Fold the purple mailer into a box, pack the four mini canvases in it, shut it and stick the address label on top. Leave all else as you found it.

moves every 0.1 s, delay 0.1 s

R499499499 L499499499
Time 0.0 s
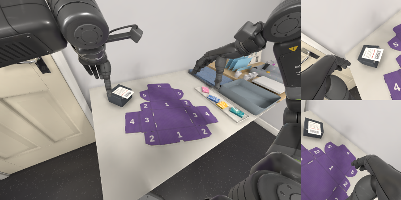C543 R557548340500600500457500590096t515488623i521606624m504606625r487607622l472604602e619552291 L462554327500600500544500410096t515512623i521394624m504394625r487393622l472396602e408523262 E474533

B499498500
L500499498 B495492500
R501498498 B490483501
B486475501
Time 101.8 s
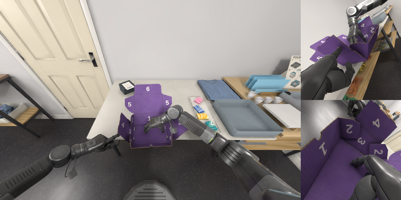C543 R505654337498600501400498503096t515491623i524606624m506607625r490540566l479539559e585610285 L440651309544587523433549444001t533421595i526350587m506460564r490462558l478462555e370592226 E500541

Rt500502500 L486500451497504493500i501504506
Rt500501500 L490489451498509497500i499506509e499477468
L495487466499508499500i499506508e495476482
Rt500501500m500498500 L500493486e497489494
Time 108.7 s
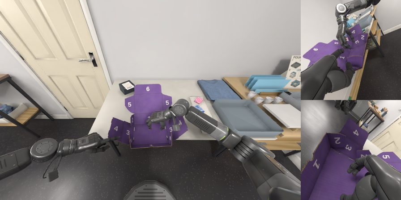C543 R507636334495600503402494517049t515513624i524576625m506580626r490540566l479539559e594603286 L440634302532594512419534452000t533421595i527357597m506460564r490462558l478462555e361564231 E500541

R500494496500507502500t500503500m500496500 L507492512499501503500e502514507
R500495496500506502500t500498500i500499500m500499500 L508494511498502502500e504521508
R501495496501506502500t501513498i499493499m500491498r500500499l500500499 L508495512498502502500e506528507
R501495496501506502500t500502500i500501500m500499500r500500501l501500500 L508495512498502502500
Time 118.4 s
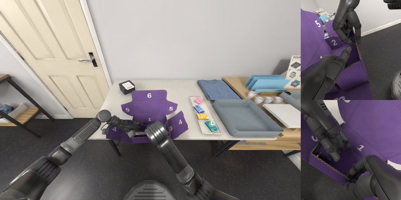C543 R499643320501599488493512599000t515540624i523552624m506552625r490543556l478542551e549633256 L470653329524595479405518476000t556396574i521416625m504407625r482357599l460379588e398612270 E500541

L500506503502502501500
L500506503502502500500
L501506503502502500500
L501507503502502501500
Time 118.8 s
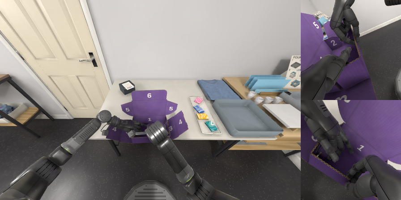C543 R499643320501599488493512599000t515540624i523552624m506552625r490543556l478542551e549633256 L470654330523596484404519480000t556396574i521416625m504407625r482357599l460379588e398613270 E500541

L500508503502503501500
hold
hold
hold
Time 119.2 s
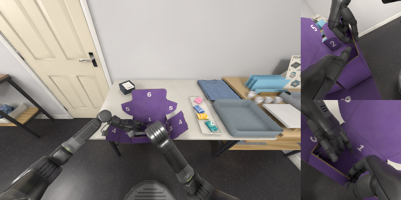C543 R499643321501599488493512599000t515540624i523552624m506552625r490543556l478542551e549633256 L470655332522597488403520484000t556396574i521416625m504407625r482357599l460379588e398613270 E500541

hold
Rt502520492i498492497m500490495
Rt501500500i500499500m500499500
Rt500499500i500501500m500501500
Rt500499500i500501500m499501500
Rt500499499i500502499m499502499
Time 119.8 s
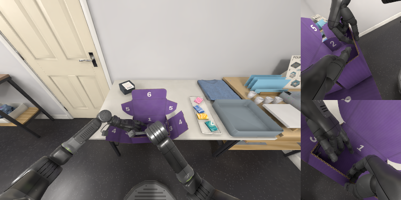C543 R499643321501599488494512599001t515538624i523554625m506554625r490543556l478542551e549633257 L470655332522597488403520484000t556396574i521416625m504407625r482357599l460379588e398613270 E500541

Rt500498500i500503500m499503500
Rt500491500i500510500m500511500r500498504l500498503
Rt500486500i500516501m500516500r500499504l500499503
R501499501t500483500i500519501m501518500r500498507l501498506
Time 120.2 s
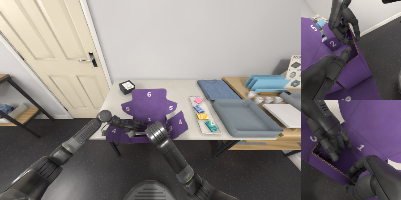C543 R499643320501599488494512599012t515533624i523560625m505561625r490542558l478541552e549633256 L470655332522597488403520484000t556396574i521416625m504407625r482357599l460379588e398613270 E500541

Rt500483500i500518500m501517500l500500503
Ri500510500r500500504l500500503
Rr500500502l500500502
Rr500500502
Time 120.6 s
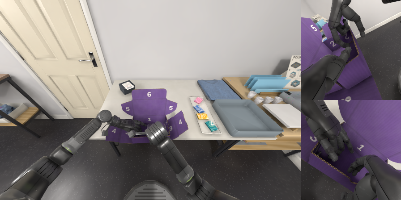C543 R499643320501599488494512599050t515515624i523580625m506580625r490541564l478540557e549633256 L470655332522597488403520484000t556396574i521416625m504407625r482357599l460379588e398613270 E500541

hold
Rr500500502l500500501
hold
hold
Rl501499501
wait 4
R501488499506499501500
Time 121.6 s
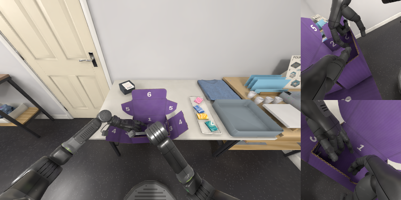C543 R499643320501599488494512599052t515513624i523580625m506581625r490541566l479539560e549633256 L470655332522597488403520484000t556396574i521416625m504407625r482357599l460379588e398613270 E500541

R503468496517496502500
R510456497522491503500e529500501
R519456503520485504500e550493513
R525462514518481505500e558489514
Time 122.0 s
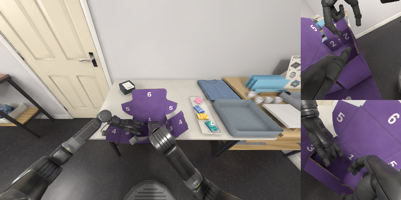C543 R502629320497599512484488598052t515513624i523580625m506581625r490541566l479539560e555634256 L470655332522597488403520484000t555396574i521416625m504407625r482357599l460379588e399613270 E500541

R527468526516478506500e553489506
R532474528515477506500e558485496
R543478521514477507500e574476485
R551482511512478508500
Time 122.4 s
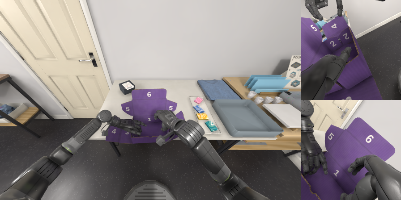C543 R513616330482593532457464582052t515513624i523580625m506581625r490541566l479539560e579629259 L470655332522597488403520484000t556396574i521416625m504407625r482357599l460379588e398613270 E500541

R550486503509480509500
R546489500507481509500
R540492503506484508500e552453477
R537494509505486507500e529470484
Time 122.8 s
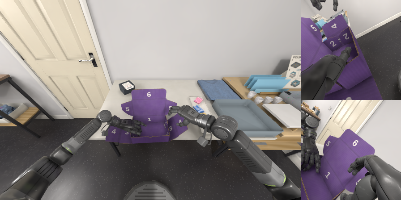C543 R533610332462585536440448561052t515513624i523580625m506581625r490541566l479539560e611611248 L469655332522597488403520484000t556396574i521416625m504407625r482357599l460379588e398613270 E500541

R534496512505486506500e506495490
R535500512505485506500e487517496
R542507510506480508500e480524505
R547518507506475509500e481518516
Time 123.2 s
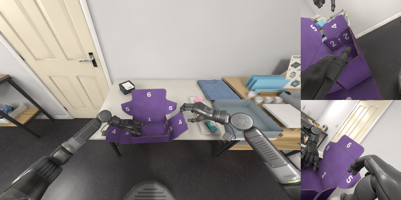C543 R548609336447579532435438544052t515513624i523580625m506581625r490541566l479539560e617607243 L469655332522597488403520484000t556396574i521416625m504407625r482357599l460379588e398613270 E500541

R546532503506473509500
R534545499504476507500
R513555497502483505500
R497550497500490502500
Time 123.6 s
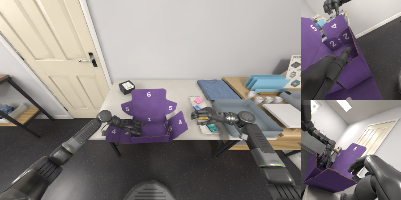C543 R565624336429569517433427515052t515513624i523580625m506581625r490541566l479539560e609613252 L469655332522597488403520484000t556396574i521416625m504407625r482357599l460379588e398613270 E500541

R493530498
hold
hold
hold
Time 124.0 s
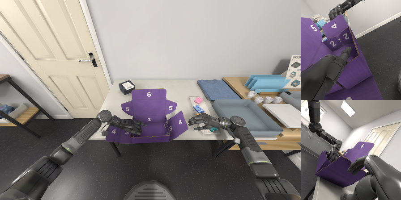C543 R564634335428568513433426511052t515513624i523580625m506581625r490541566l479539560e604615256 L469655332522597488403520484000t556396574i521416625m504407625r482357599l460379588e398613270 E500541

hold
hold
R498500501
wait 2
R499500501
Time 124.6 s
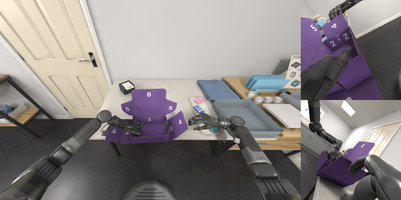C543 R563635336428568512433427511052t515513624i523580625m506581625r490541566l479539560e604615256 L469655332522597488403520484000t556396574i521416625m504407625r482357599l460379588e398613270 E500541

hold
R498500501
R488501504
R475501507500499500500
R467497508500495499500
R466492507500491499500
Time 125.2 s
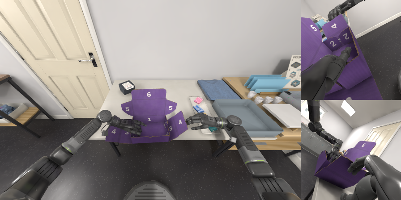C543 R558635337428568512433427511052t515513624i523580625m506581625r490541566l479539560e602617257 L469655332522597487403520484000t556396574i521416625m504407625r482357599l460379588e398613270 E500541

R466490506500490498500
R466490505500490498500e490497520
R466492503500491499500e489498518
R465495502500493499500
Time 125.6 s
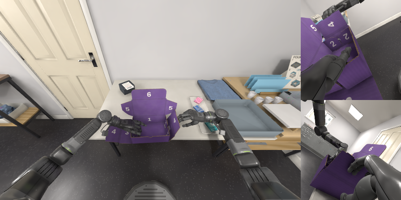C543 R544632339429570502430429501052t515513624i523580625m506581625r490541566l479539560e597616266 L469655332522597488403520484000t556396574i521416625m504407625r482357599l460379588e398613270 E500541

R468501501500495499500
R473507501
R476511500
R477514499500500499500i500501500
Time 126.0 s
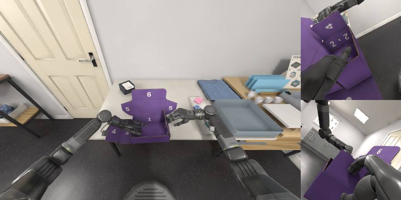C543 R531632339429571496430429496052t515513624i523579625m507581625r490541566l479539560e591617271 L469655332522597488403520484000t556396574i521416625m504407625r482357599l460379588e398613270 E500541

R481511499500500491500
R486507499501500481500
R491504500502500475500m500501501
R492505500502500473500
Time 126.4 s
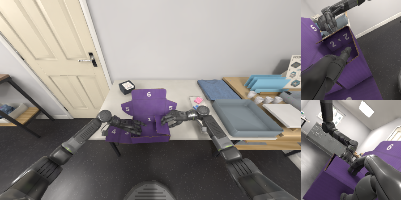C543 R523636339439579497421439495052t515513624i523580625m506580625r490541566l479539560e589618271 L469655332522597488403520484000t556396574i521416625m504407625r482357599l460379588e398613270 E500541

R492505500501500473500
R492505500501500473500
R493506500502500473500
R494507500502501475500
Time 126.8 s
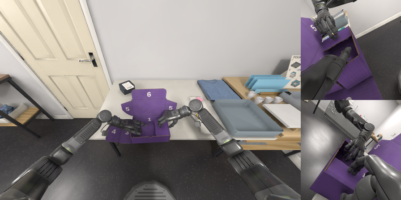C543 R521639339475597498403475494052t515513624i524580625m506580625r490541566l479539560e591612278 L469655332522597487403520484000t556396574i521416625m504407625r482357599l460379588e398613270 E500541

R496504500501501483500
hold
hold
hold
